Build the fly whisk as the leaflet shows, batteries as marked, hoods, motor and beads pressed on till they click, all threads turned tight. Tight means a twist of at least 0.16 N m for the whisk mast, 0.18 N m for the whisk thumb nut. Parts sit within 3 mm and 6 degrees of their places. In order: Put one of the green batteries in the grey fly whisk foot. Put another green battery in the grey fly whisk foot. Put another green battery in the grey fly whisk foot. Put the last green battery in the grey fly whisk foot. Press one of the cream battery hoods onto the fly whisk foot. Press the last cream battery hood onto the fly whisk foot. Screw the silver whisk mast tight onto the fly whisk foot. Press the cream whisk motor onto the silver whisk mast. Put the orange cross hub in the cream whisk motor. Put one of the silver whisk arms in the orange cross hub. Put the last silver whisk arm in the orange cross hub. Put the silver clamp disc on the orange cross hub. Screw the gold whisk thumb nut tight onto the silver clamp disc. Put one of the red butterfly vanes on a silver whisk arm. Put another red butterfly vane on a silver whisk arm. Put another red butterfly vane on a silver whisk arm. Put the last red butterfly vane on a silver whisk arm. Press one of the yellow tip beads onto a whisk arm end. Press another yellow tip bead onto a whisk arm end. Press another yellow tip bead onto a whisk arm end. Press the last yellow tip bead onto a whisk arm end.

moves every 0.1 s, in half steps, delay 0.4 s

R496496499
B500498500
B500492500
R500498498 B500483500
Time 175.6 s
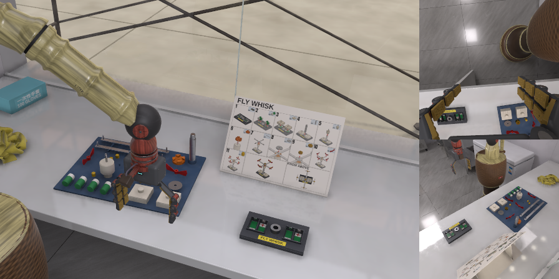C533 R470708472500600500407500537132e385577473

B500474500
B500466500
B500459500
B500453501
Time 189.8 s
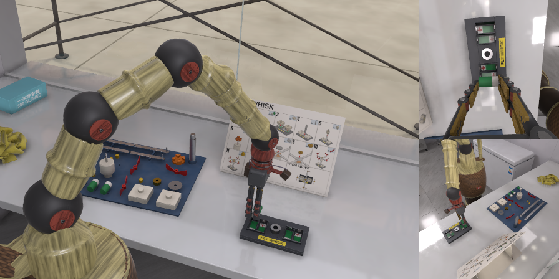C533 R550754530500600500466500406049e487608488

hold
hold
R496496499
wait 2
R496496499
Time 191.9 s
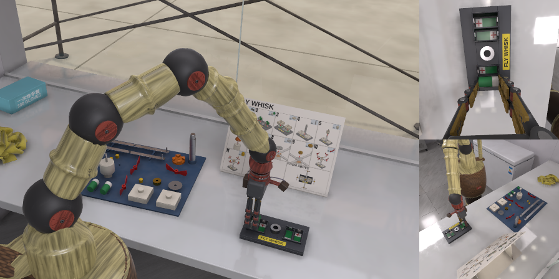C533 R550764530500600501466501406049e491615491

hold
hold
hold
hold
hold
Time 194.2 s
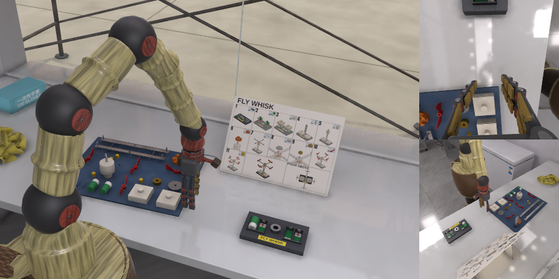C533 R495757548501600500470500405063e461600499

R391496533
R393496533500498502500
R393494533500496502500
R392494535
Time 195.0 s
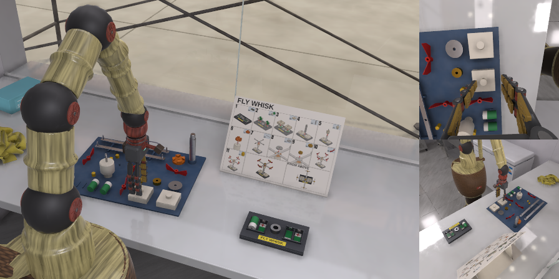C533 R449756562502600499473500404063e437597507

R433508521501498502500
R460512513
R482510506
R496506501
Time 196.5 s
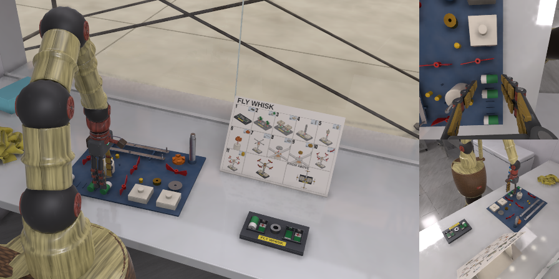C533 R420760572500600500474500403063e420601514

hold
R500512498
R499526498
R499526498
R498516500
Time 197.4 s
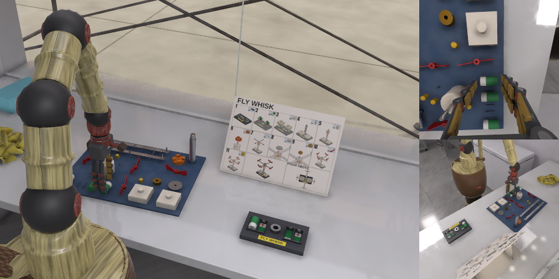C533 R420764572500600500474500403063e420604516

R500498498
hold
hold
hold
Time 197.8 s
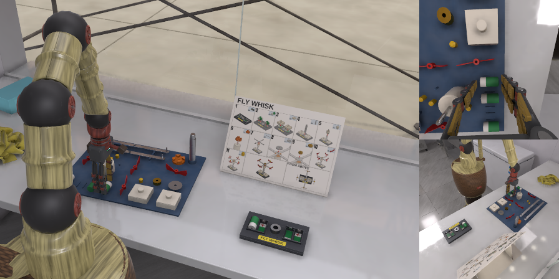C533 R420765572500600500474500403063e420605517

hold
hold
hold
hold
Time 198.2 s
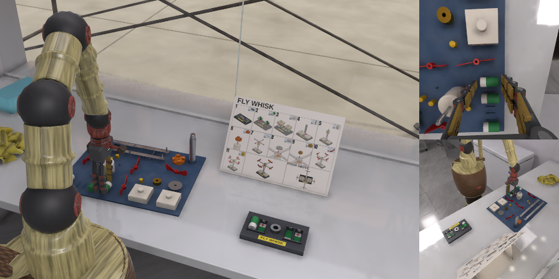C533 R419766572500600500474500403059e420605517

hold
hold
R500496498500500500490
hold
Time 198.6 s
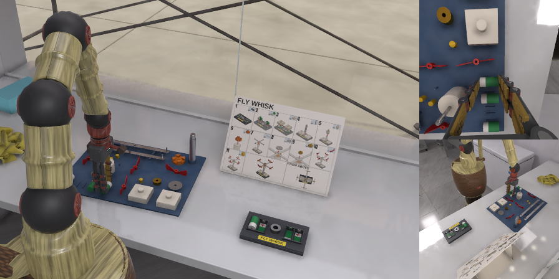C533 R420766572500600500474500403048e420605517

hold
hold
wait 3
R507470496
R519442490
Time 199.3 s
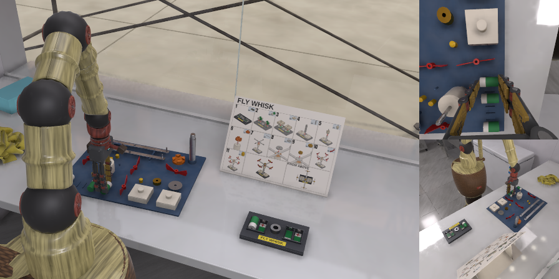C533 R419766572500600500474500403047e420605517

R547426483502502500500
R575434471
R596452468
R607470467498502500500
R610486463
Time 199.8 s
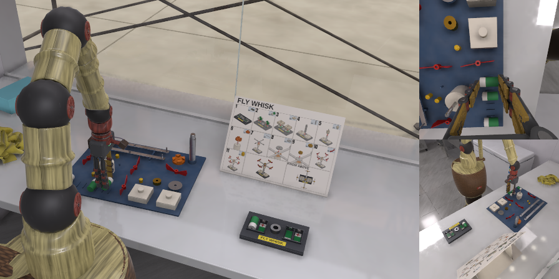C533 R422758571500600500474500403047e421601513

R610492463
R610498461499502498500
R610498461
R610498461
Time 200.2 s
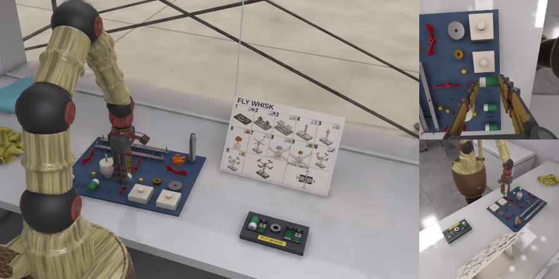C533 R442750565499600500473500404047e430594504

R610498463500502498500
R612500464
R612500462499502498500
R612498462
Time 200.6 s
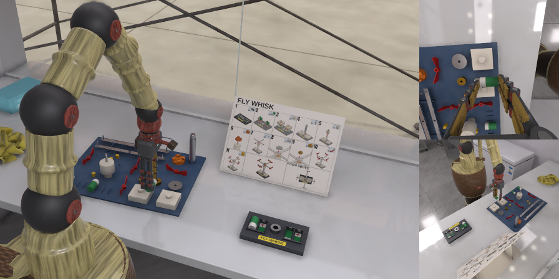C533 R465749557499600500472500404047e441594500

R610498463499502496500
R610498463
R610498463500502498500
R610498463
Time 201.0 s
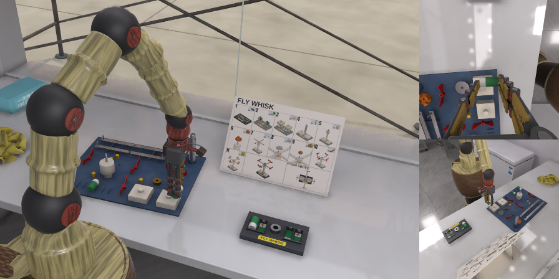C533 R488750550499600500471500404047e453595497

R612498464499502498500
R610498463
R609498465
R608502465500502498500
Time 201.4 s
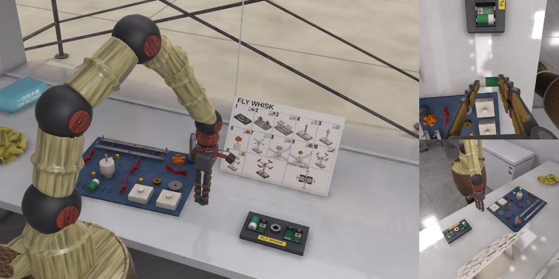C533 R511750542499600500469500405047e464597493

R608506465
R601516467
R588524470499502498500
R559530479
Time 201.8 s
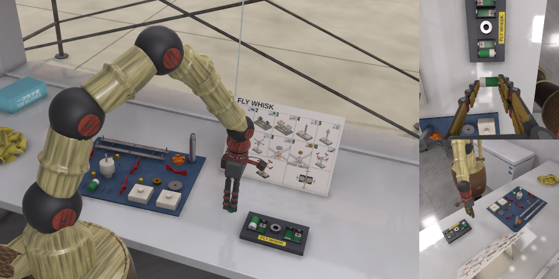C533 R535750535499600500469500405047e477602490

R531528489
R509518496
R500508498
hold
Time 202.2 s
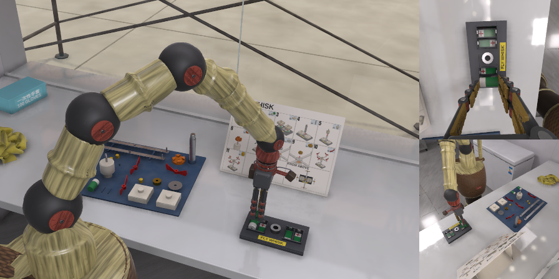C533 R555754528499600500467499406047e489610488

hold
R498496500
hold
hold
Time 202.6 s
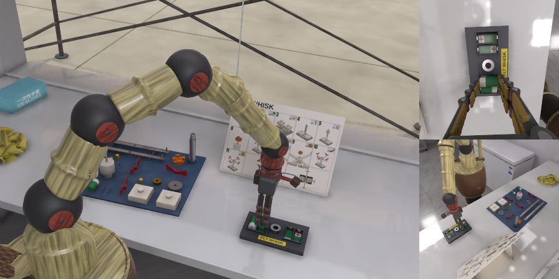C533 R557759527500600500467500406047e493614488

hold
R494496499
R492496500
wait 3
R498506500
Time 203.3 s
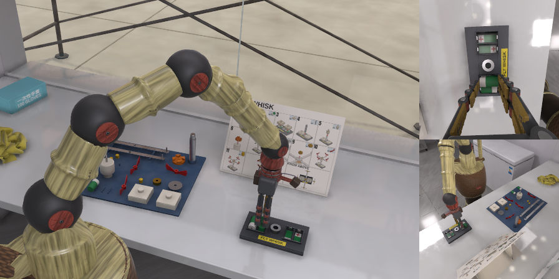C533 R557759528500600500467500406047e493614488

R498516500
R498520500
R498516500
R498510500
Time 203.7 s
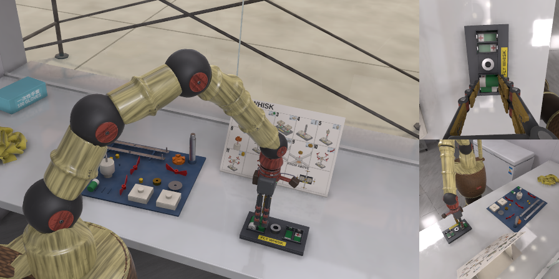C533 R557759528500600500467500406047e492614489

R498506500
R498502500
hold
hold
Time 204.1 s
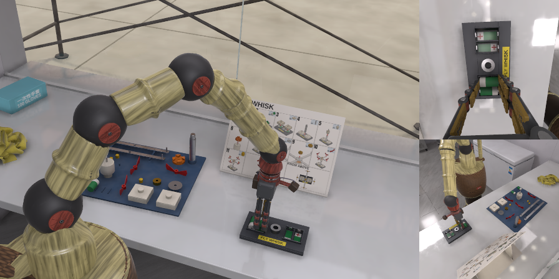C533 R557764528499600500467499406047e494617490

hold
R499496498500500500511
hold
hold
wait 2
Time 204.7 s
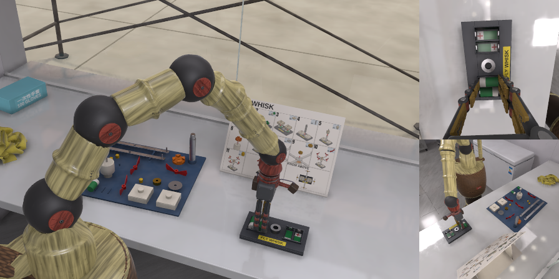C533 R557765528500600500467500406047e494618490

hold
R496496499
hold
hold
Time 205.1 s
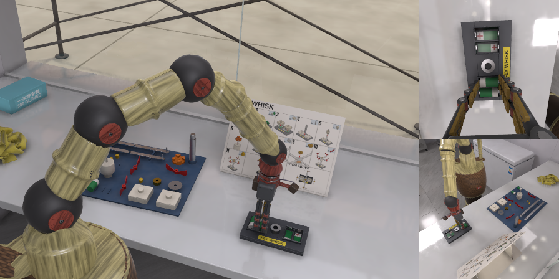C533 R557765528500600500467500406054e495618490

hold
R487476503
R469456509
R436454519
R405470526500498500500
R390482531
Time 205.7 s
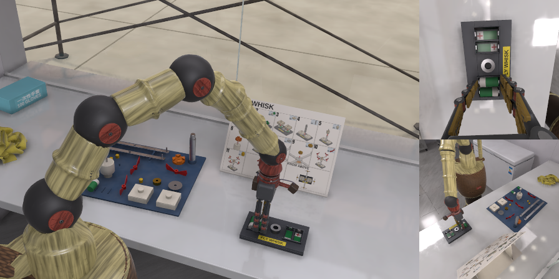C533 R557765528500600500467500406059e494618490

R389486533500498500500
R389488533
R391488533
R391486533501498502500
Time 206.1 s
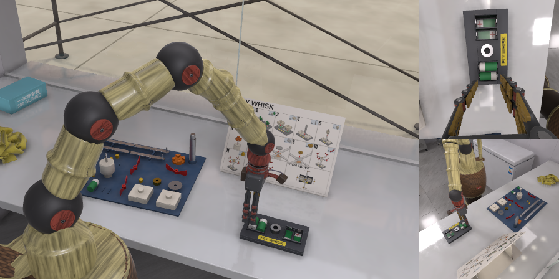C533 R545758531500600500468500405059e486610490

R389486533
R387488532500498502500
R389488534500498502500
R389488533
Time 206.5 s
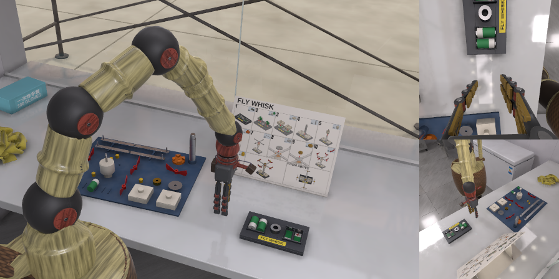C533 R522755539501600500468500405058e473603494

R391488533501498502500
R389488533
R389488533501496502500
R391486535
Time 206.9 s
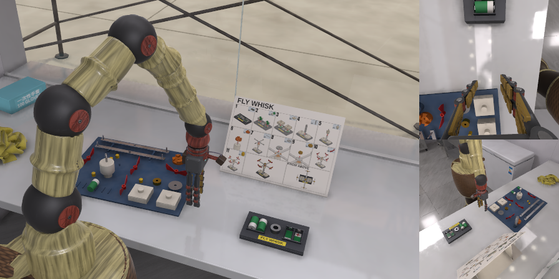C533 R499753546501600499470500405059e460598497

R391488533
R391488533
R391488533500498502500
R393486533
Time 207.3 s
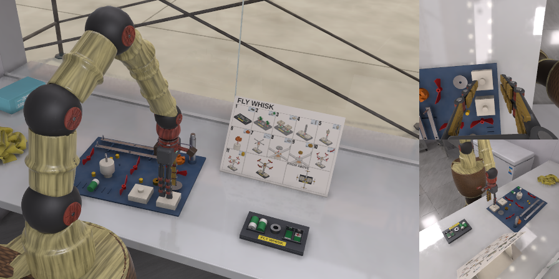C533 R476751553501600500471500404058e448595499

R393486533501498502500
R393488533
R393492533501498502500
R391500535
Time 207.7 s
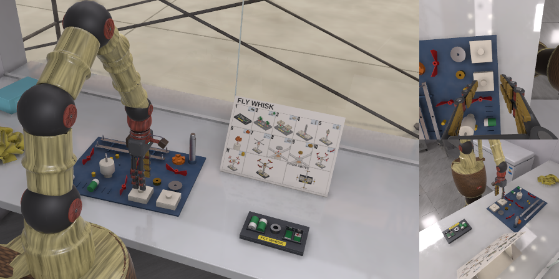C533 R453749560501600500472500404058e436593501

R393510533501498504500
R406530530
R424546525501498502500
R451548515
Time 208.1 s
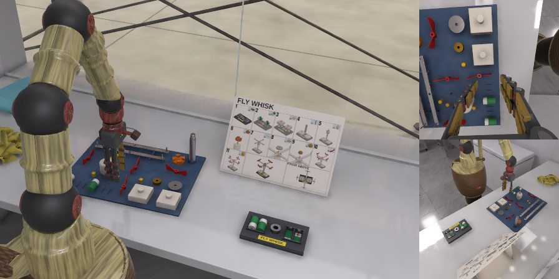C533 R430747568502600500473500404058e424593504

R478538505
R496522499
R500510498
Re501504523
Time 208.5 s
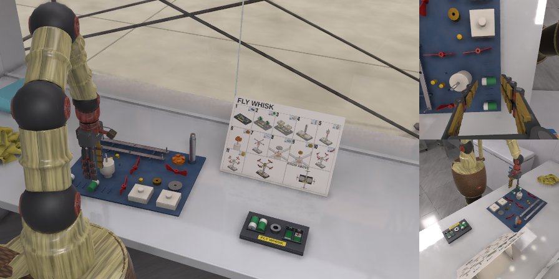C533 R410753574501600500474500403058e415599511

hold
hold
hold
R502496499
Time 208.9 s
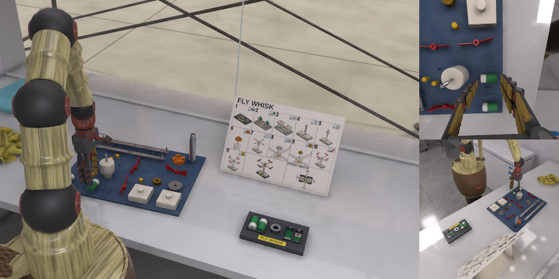C533 R407759575500600500475500403058e413603514

hold
R502496499
R505496497
hold
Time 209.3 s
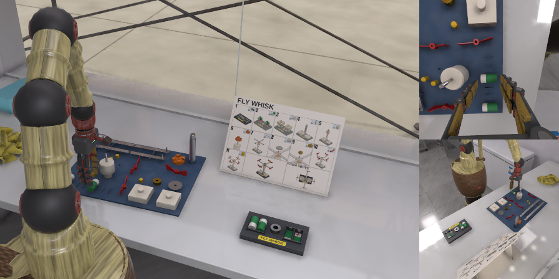C533 R407760575500600500475500403059e413602515

hold
R502496499
hold
R500500498
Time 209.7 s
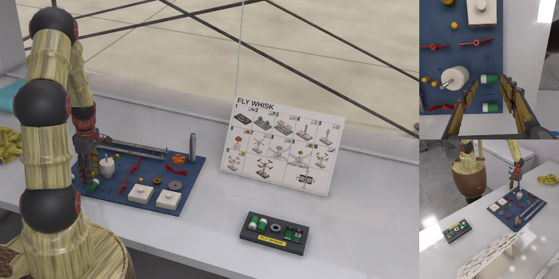C533 R408760575500600500475500403059e413602515

R500512498
R500524498
R500524498
R501516496
R501508496
hold
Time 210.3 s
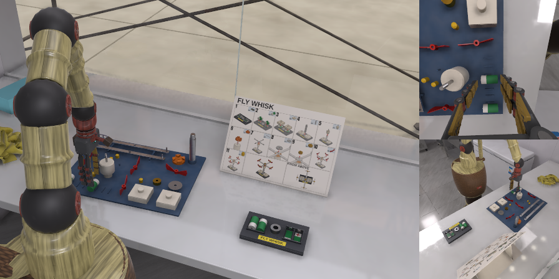C533 R408761575500600500475501403058e413603516

hold
R502498499500502500481
hold
hold
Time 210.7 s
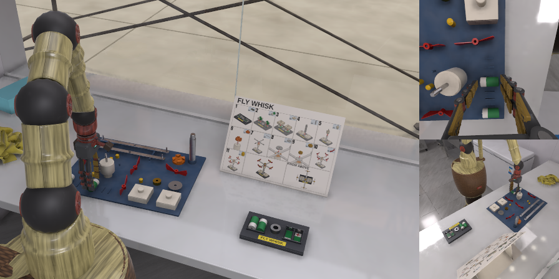C533 R408765575500600500475500403059e413606518

hold
hold
hold
hold
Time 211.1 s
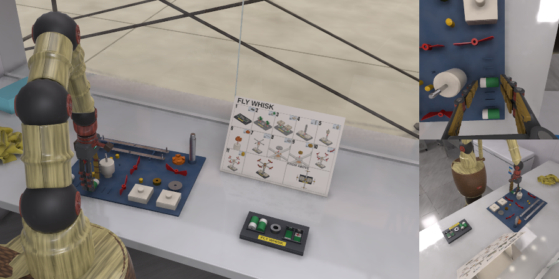C533 R408766575500600500474500403059e413606519

hold
hold
hold
R500496498
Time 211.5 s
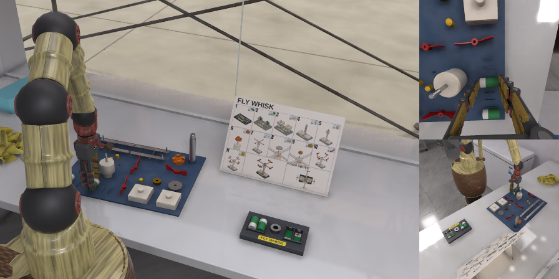C533 R408766575500600500474500403048e413606519

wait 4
R499496498
hold
hold
R505470495
R516444492
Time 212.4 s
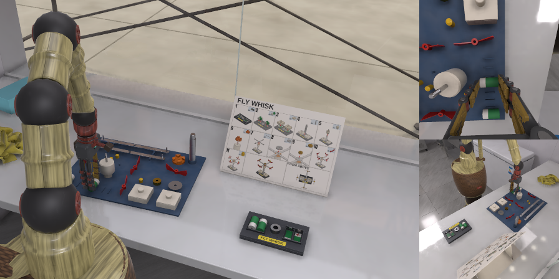C533 R408766575500600500474500403047e413606519

R543430484
R573436473
R594452468
R603472466498502500500
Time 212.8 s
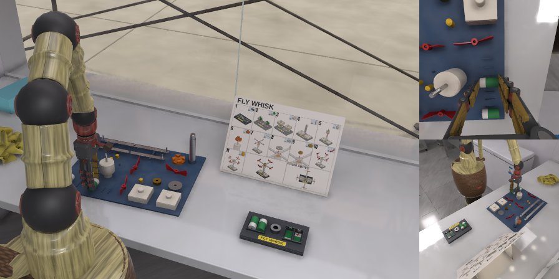C533 R408764575501600500474500403047e413605518

R606488464
R606494464
R606498464
R606500464500502498500
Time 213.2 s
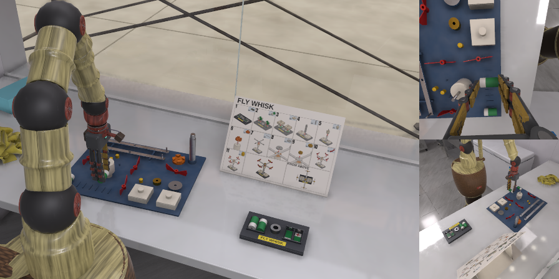C533 R421752571500600501474501403047e421596508

R606502462
R606502462499502498500
R608500465
R608500465
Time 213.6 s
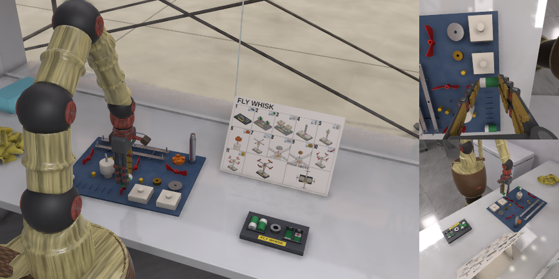C533 R443750564499600500473500404047e432594504

R608502465500502498500
R606502462
R608500463
R608500465499502498500
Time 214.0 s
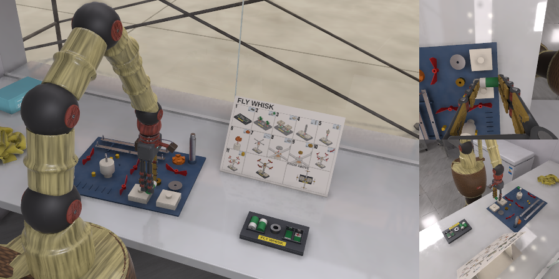C533 R465751556499600500472500404047e443594501

R606502464
R607502467
R606502464
R606500464499502498500
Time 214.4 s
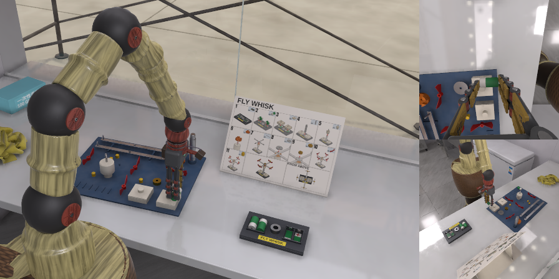C533 R487752549499600501471501404047e455596497

R606500464
R606500464
R605500466501502496500
R605500466
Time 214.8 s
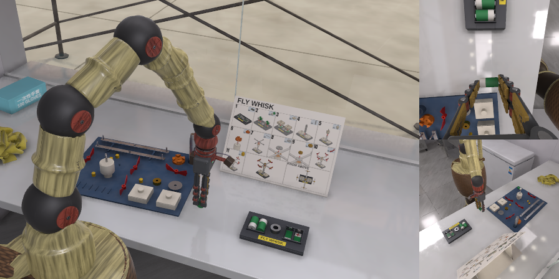C533 R510753542499600500470500404047e467599494

R605500466
R605500466
R603500466499502498500
R603500466
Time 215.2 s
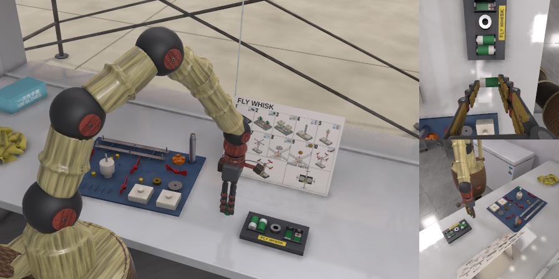C533 R532753535499600500469500405047e478604491

R603500466
R603500466
R596504468500502498500
R585508471
